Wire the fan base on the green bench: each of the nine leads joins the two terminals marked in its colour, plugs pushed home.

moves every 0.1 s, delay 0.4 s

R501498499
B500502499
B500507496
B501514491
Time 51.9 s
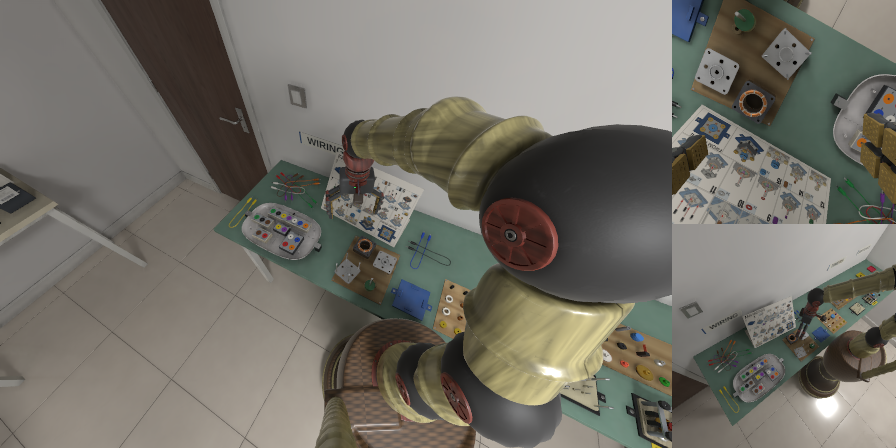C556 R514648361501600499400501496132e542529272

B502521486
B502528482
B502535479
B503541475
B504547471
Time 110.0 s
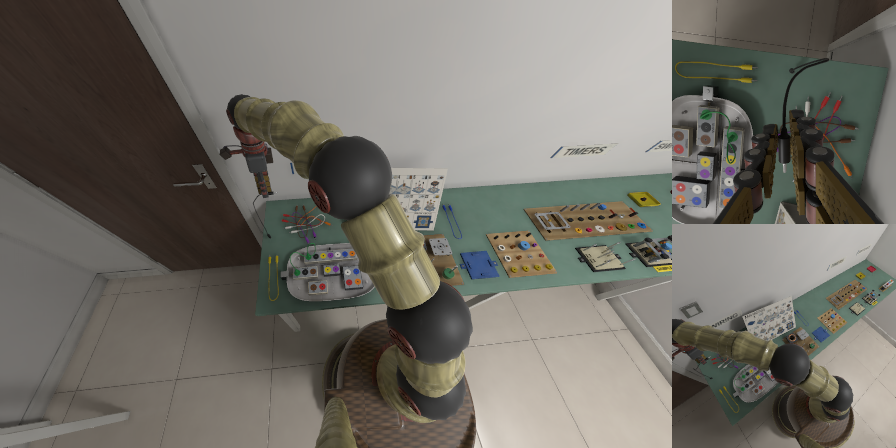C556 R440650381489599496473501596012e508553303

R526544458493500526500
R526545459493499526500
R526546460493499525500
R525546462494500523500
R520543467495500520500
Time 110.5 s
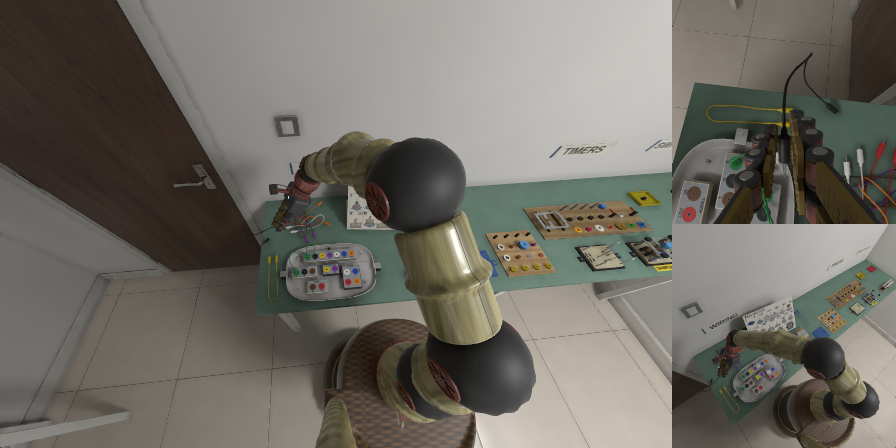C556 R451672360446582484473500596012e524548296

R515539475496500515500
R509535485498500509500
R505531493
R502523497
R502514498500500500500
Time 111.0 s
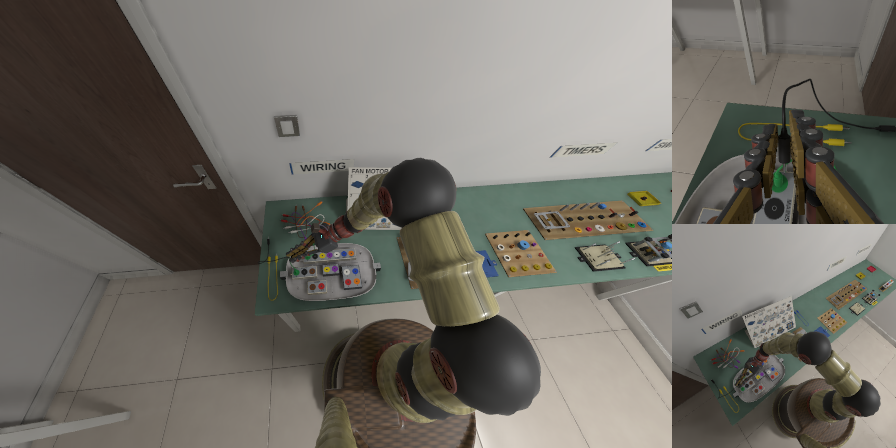C556 R462695341418552476472500596012e532564307

R502505499
R502501499
hold
hold
hold
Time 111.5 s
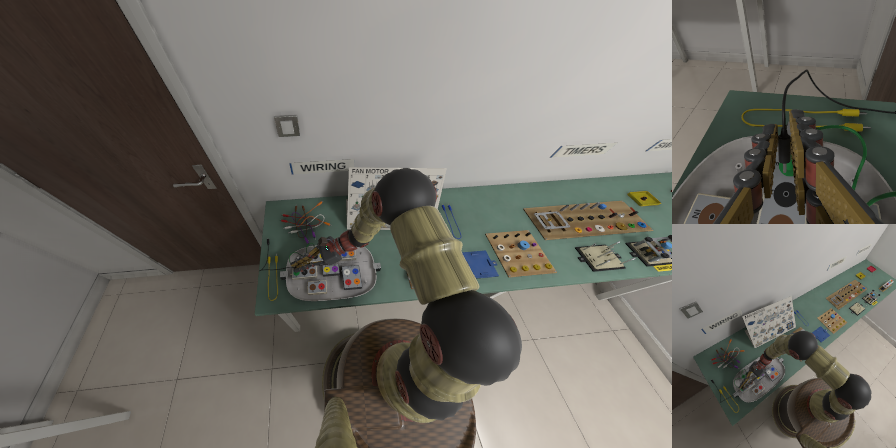C556 R464708338415547475472500596012e532577316

hold
R502498499
hold
R502498499
hold
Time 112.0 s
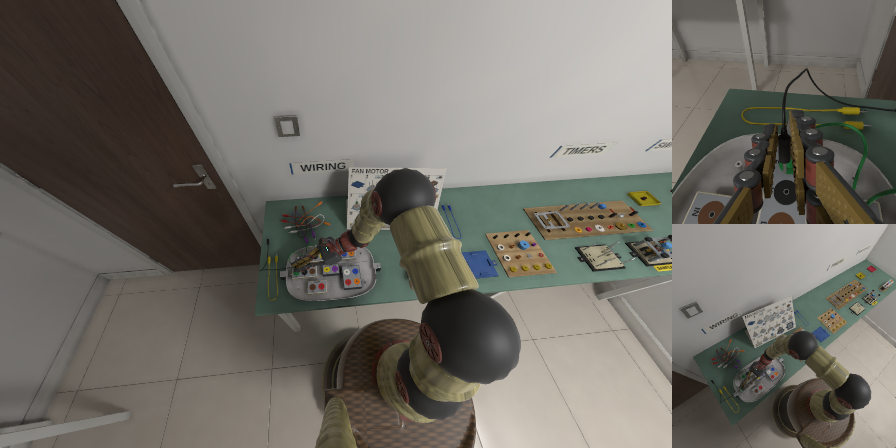C556 R464708338415547475472500596012e532578317

hold
R507504502
R512510503
R509511502
R502507500
R498504498
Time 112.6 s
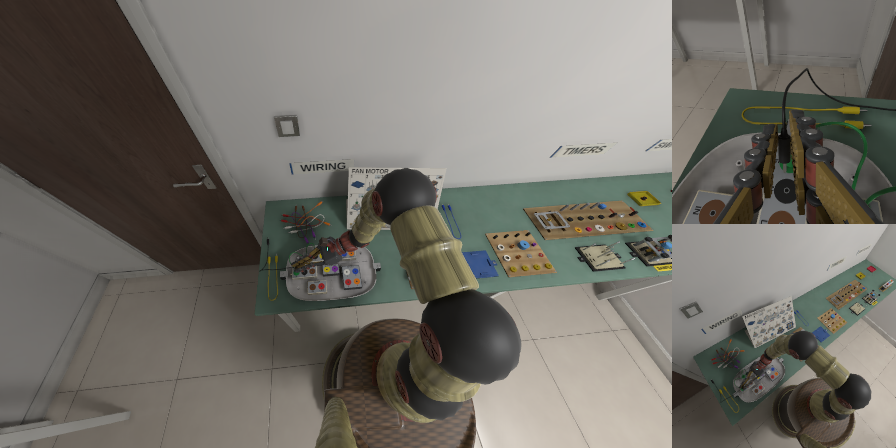C556 R464708338415547475472500596012e532578317

R498504497
R499504498
R501503499
R503500499
R505499500
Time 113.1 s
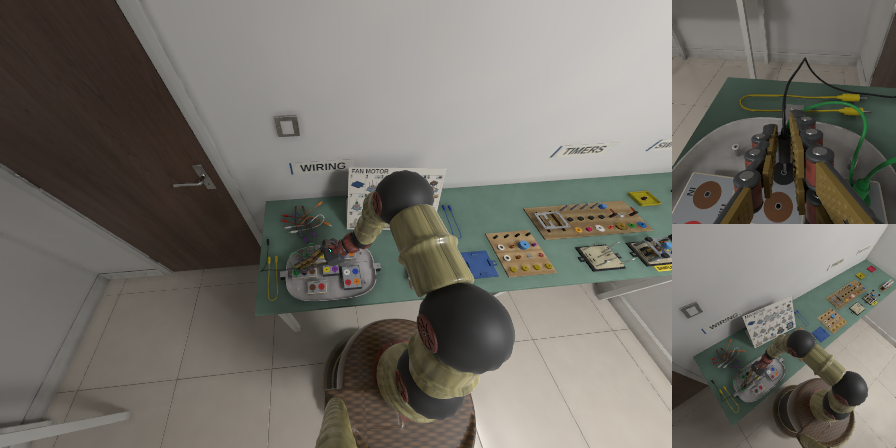C556 R466713338415547475472500596012e533582320

R507498501
R510498501
R511499502
R510499502
R506499501
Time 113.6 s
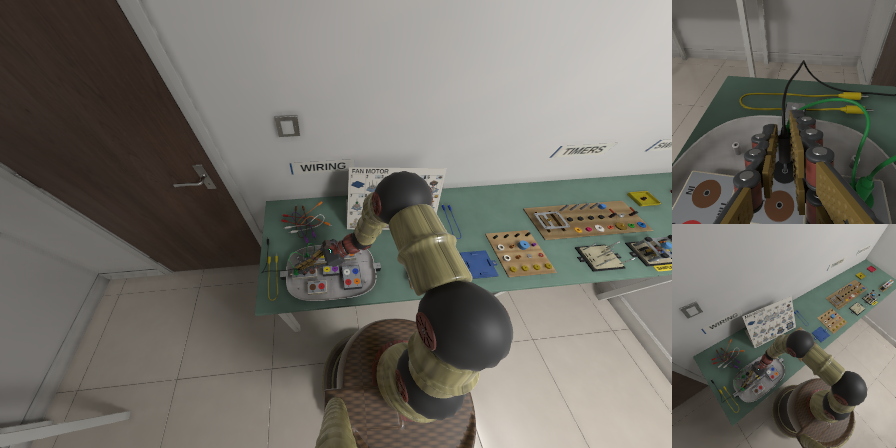C556 R467714339415547475472500596012e533583321

hold
hold
hold
hold
R501499499500500499494
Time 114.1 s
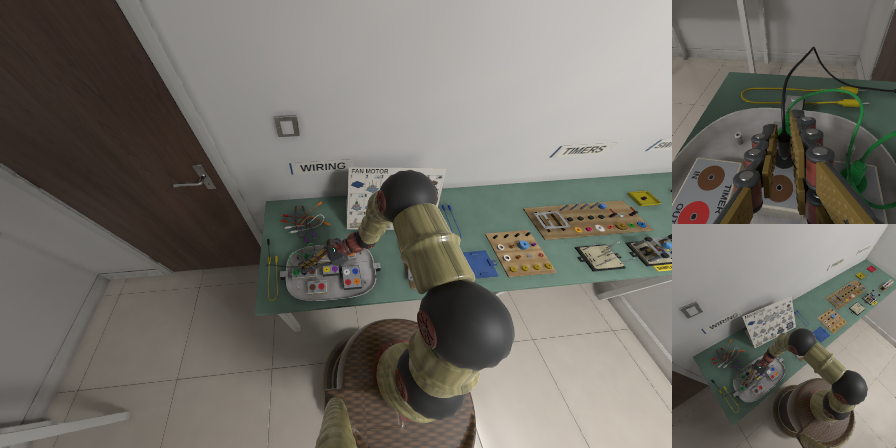C556 R470714340415547475472500596012e535583321

R501499499500500499494
R501499499500500500494
hold
hold
hold
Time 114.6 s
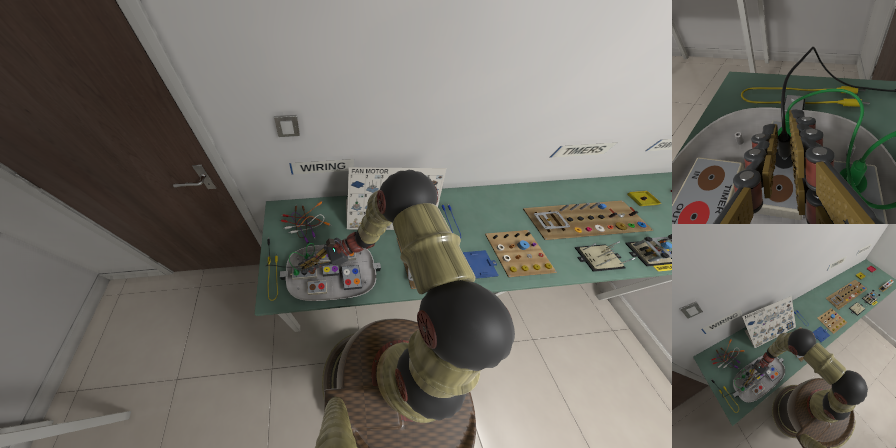C556 R470714340415547475472501596012e535583321

hold
hold
hold
hold
R501500499
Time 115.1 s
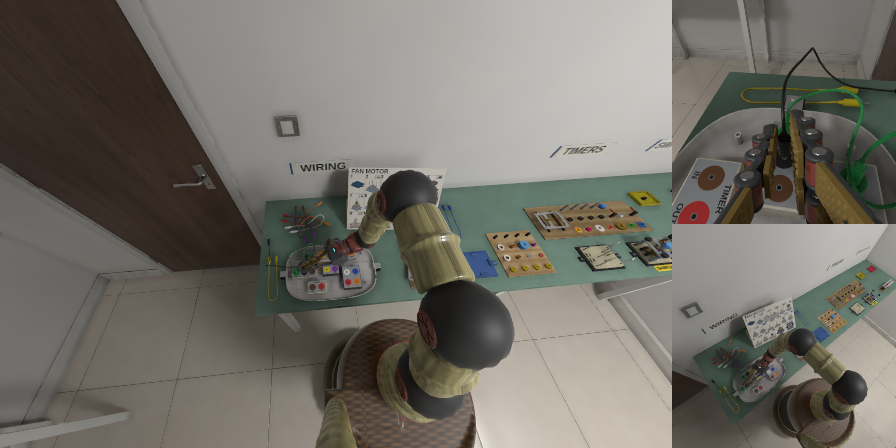C556 R470714340415547475472501596011e535583321

R501503499
R501507499
R501509499
R501510499
R501509499
R501506499501501498500
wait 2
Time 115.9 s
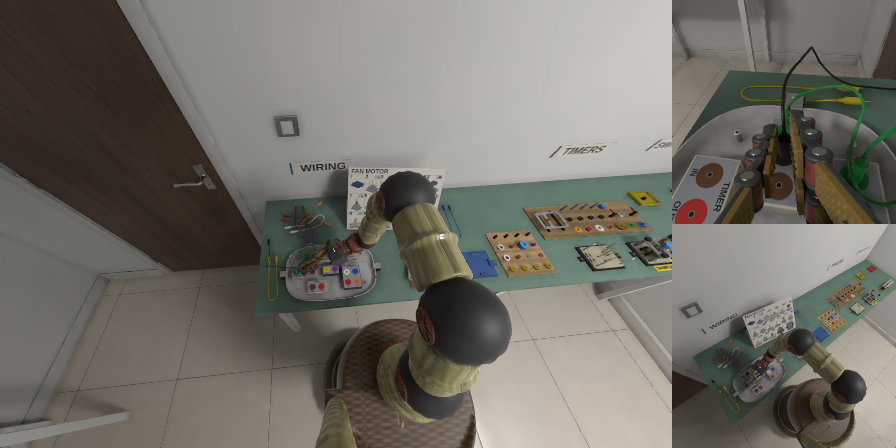C556 R470715340415546475472501596011e535585323

hold
R501503500
R501501500
R501499499
R501497499
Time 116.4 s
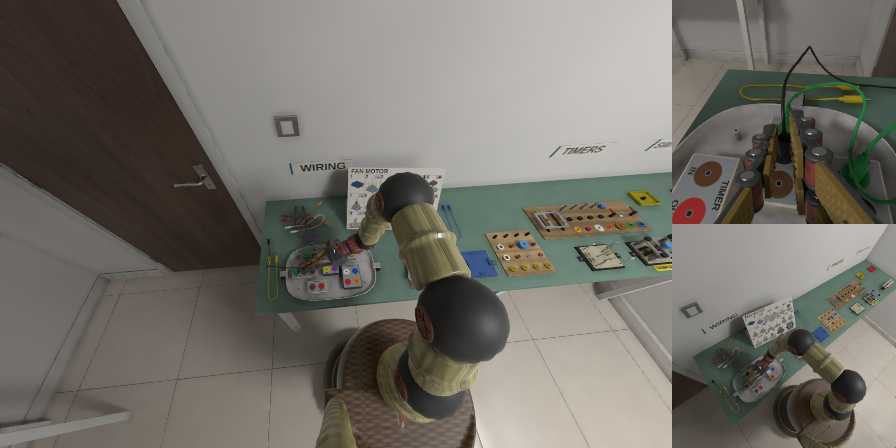C556 R469716341415546475472500596011e535586324

hold
hold
R502498500500500500510
hold
R502499500
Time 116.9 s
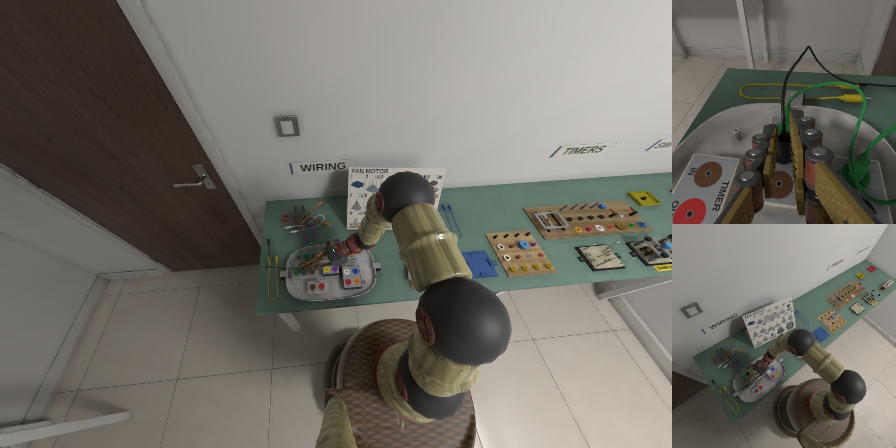C556 R470716340415547475473501596011e535584322

hold
hold
hold
hold
R501497499
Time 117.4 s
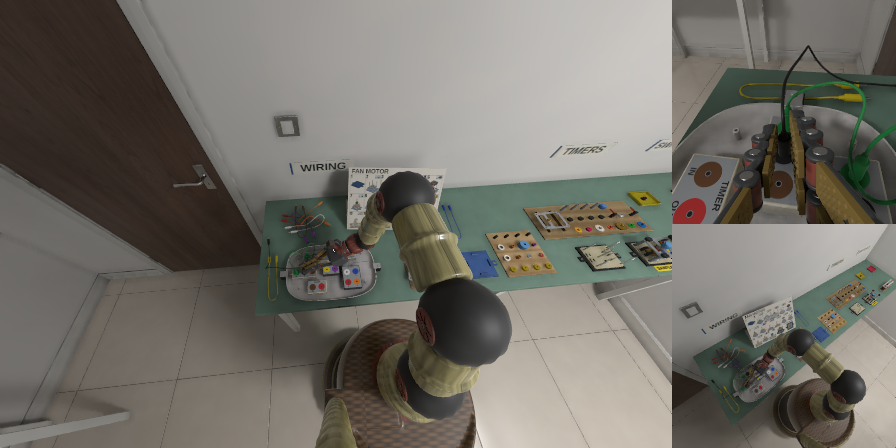C556 R470716340415547475472501596014e535584322

R501490499
R501482499
R500473499
R499467499501498499500
R495467504502491496500
R490470508503483492500
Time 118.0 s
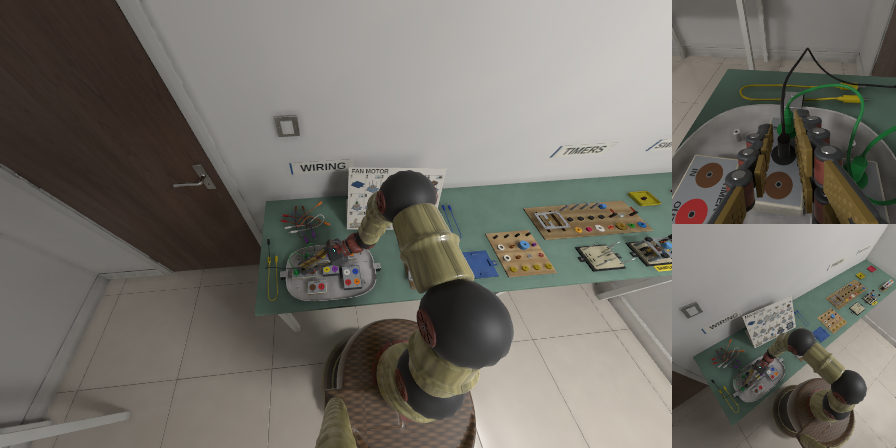C556 R470714340415547476473501596021e536583321

R483470514505476489500
R479468517507470487500
R477468518510468486500
R476471518512468487500
R475476518513468489500
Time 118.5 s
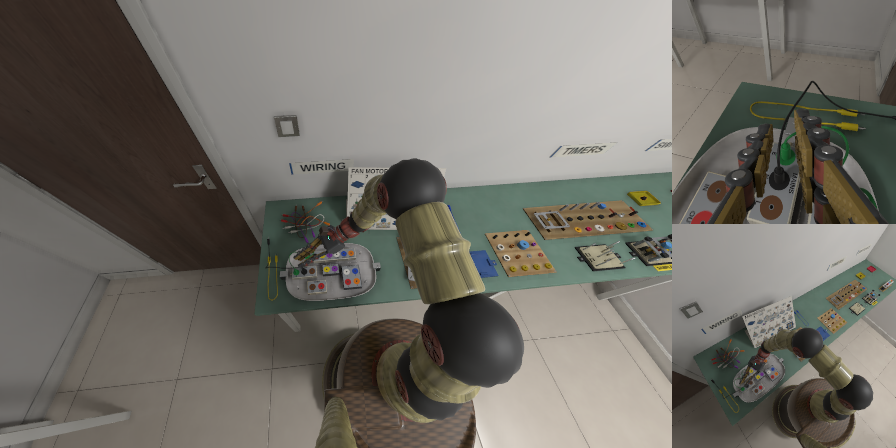C556 R467699343424555465458500591021e533571316

R473481519514468490500
R472487521516468492500
R470492523516468494500
R470496523517468496500
R469498524517468498500
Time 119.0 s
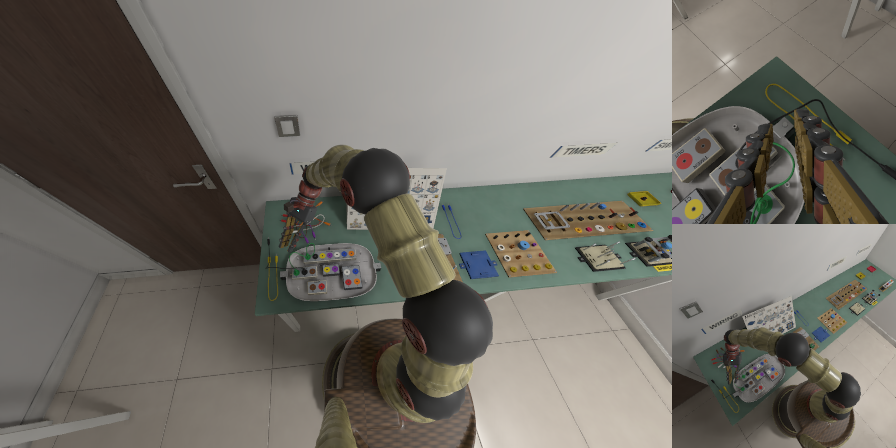C556 R455686352466577446415500553021e518566315

R470498523518468501500
R471499523518468503500
R472499523517468504500
R473500523517469506500
R475501522515472507500
